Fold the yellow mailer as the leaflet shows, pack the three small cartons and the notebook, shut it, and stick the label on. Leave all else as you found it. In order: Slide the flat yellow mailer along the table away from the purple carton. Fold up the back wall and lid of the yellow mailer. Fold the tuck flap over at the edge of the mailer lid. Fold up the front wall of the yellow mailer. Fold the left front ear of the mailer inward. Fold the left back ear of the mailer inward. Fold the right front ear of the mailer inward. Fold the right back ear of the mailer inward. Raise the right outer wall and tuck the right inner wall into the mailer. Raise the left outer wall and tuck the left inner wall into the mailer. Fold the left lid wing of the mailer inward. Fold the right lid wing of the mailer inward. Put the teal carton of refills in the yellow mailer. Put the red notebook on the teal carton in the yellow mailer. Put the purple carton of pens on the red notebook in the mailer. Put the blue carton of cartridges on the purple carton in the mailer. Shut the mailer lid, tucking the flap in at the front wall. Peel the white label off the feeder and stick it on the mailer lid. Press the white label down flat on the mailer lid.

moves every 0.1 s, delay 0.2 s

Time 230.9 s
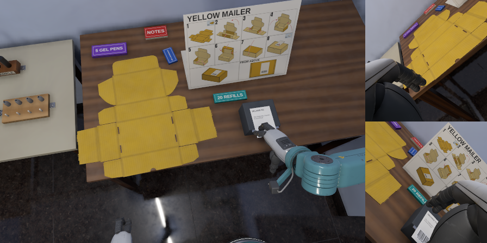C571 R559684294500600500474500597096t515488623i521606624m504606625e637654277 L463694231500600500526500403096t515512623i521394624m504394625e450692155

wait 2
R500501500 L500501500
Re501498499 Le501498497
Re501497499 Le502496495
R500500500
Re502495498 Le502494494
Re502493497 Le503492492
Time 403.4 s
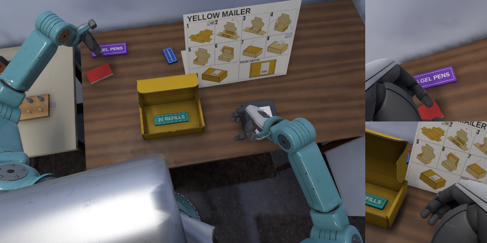C571 R541692313458590487501515599049t515515625i521579625m504578625e589669232 L426692384540590486539470413011t516473623i516438624m506456566e375660311

Lt500495500
Lt500496500i500504500
Lt500496500i500504500
Li500504500
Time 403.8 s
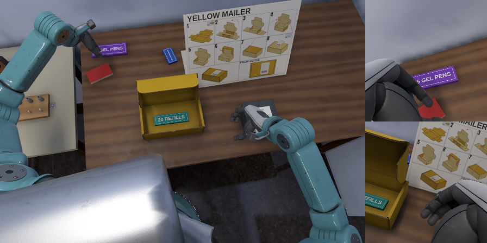C571 R541692313458590487501515599049t515515625i521579625m504578625e589669232 L425692384540590487539470413009t515471624i516438625m506456574e374660311

Lt500497500i501504500
Lt500497500i501504500
Lt500496500i501504500
Lt499496500i500504500
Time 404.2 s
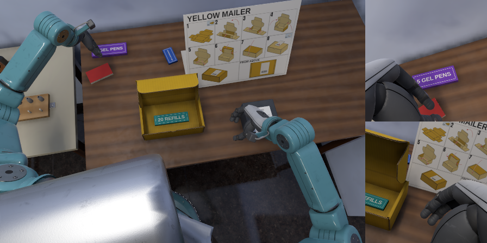C571 R540692313458590487501515599049t515515625i521579625m504578625e589669232 L425692384540590487539470413003t516468624i516442625m506456574e374660311

Lt499496500i500504500
Lt500496500i500504500
Lt500496500
hold
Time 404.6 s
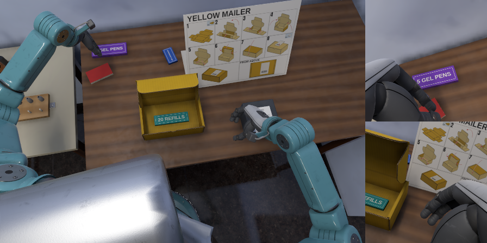C571 R540692313458590487501515599049t515515625i521579625m504578625e589669232 L425692384540590487539470413000t515462624i516447626m506456574e374660311

Lt500503501i500493501m500500504
Lt500517503i499476503m499496521
Lt500534502i501460502m498474543
Lt500542499i504461499m498448544
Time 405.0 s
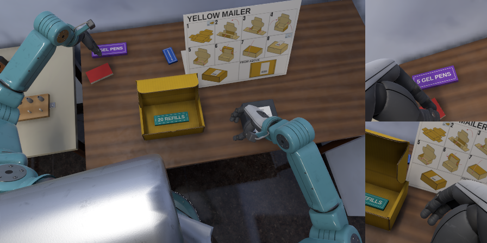C571 R540692313458590487501515599049t515515625i521579625m504578625e589669232 L425692384540590487539470413000t515461625i516447626m506456575e374660311

Lt501531497i505470495m499449527
Lt500521496m500467508
Lm500484499
Lm500491499
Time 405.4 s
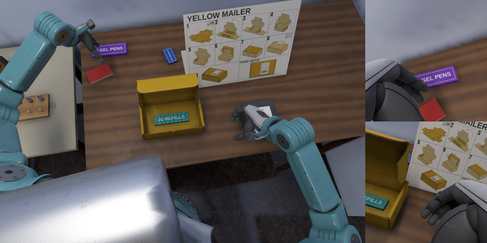C571 R540692313458590487501515599049t515515625i521579625m504578625e589669232 L425692384540590487539470413080t515502626i519403627m504412625e374660311

hold
Le494490501
Le488479503
Lm500499500e486474503
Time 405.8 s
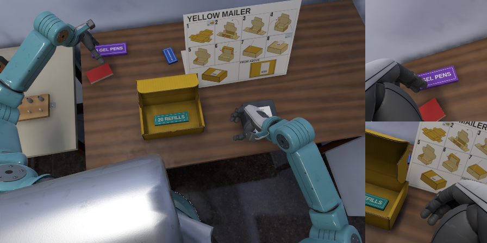C571 R540692313458590487501515599049t515515625i521579625m504578625e589669232 L425692384540590487539470413096t515512623i521399626m504395625e374660311

Le489476503
Le491477503
Le492478503
Le494479503
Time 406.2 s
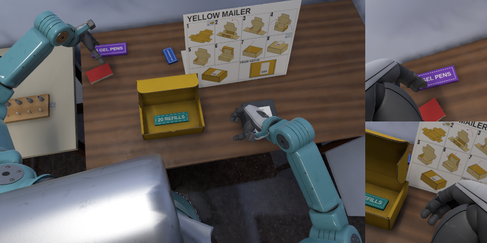C571 R540692313458590487501515599049t515515625i521579625m504578625e589669232 L425692384540591487539470413096t515512623i521399626m504394625e370651312

Le495481502
Le496481502
Le497480503
Le498481503
